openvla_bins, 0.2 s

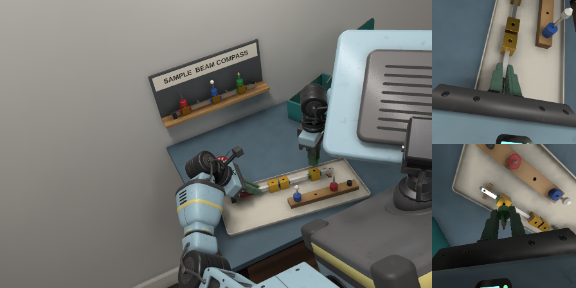R 293 43 1175, 16 76 63, -53 61 -60, 21. L 122 139 1203, 78 37 50, 21 59 -78, 7. Base. Camera 898, -17 -77 -62

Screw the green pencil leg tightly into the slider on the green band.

128 128 128 127 129 128 0 128 128 128 128 128 128 0 128 128 128
